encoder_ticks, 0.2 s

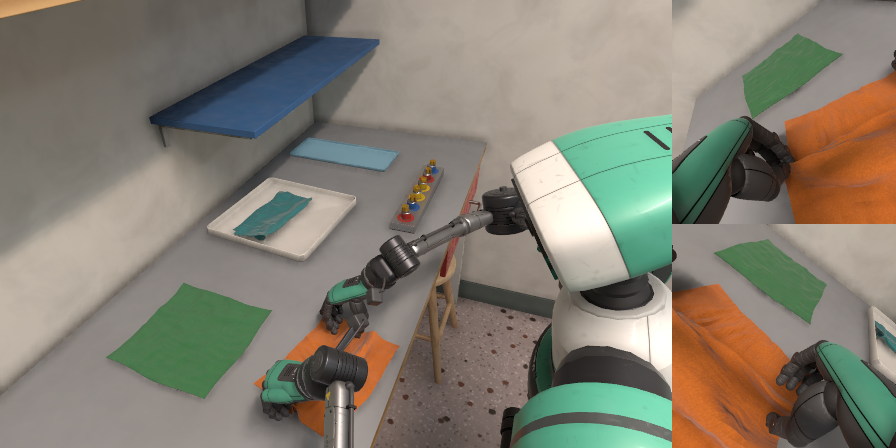R joints 67 53 -63 125 39 -77 66, 507 -111 15, 0 11 -99, 100 5 0, 34, tips 14 19 124, 21 67 125, 4 69 124, -13 68 121, -28 70 109. L joints 70 50 -65 125 38 -78 67, 515 91 35, 4 -11 -99, -100 8 -5, 0, tips 14 -52 119, 22 -59 125, 4 -56 125, -12 -52 122, -28 -54 109. Torso joints 152. Base. Camera 213 526 760, 35 -75 -56, -92 -40 -5
2807,2651,1327,3475,2490,1178,2800,34,14,19,124,21,67,125,4,69,124,-13,68,121,-28,70,109,2845,2615,1314,3472,2478,1164,2808,0,14,-52,119,22,-59,125,4,-56,125,-12,-52,122,-28,-54,109,152,0,0,2048

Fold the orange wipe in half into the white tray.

2808,2647,1326,3465,2491,1182,2795,53,14,8,123,21,73,126,4,82,125,-13,73,121,-27,76,109,2846,2615,1314,3470,2478,1164,2807,0,22,-86,92,19,-30,110,5,-42,118,-12,-52,122,-28,-55,109,152,0,0,2048
